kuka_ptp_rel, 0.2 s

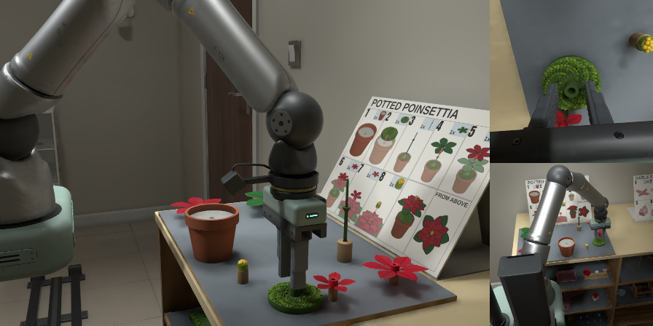R joints 32 39 -16 98 14 44 -54, 434 -371 871, 0 0 -100, 0 100 0, 30. Torso joints 505. Base. Camera 154 -940 1178, 34 92 -22, 94 -35 -1

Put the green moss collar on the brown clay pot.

PTP_REL {A1 -0.22, A2 0.74, A3 0.14, A4 -0.83, A5 0.08, A6 0.09, A7 0.41}
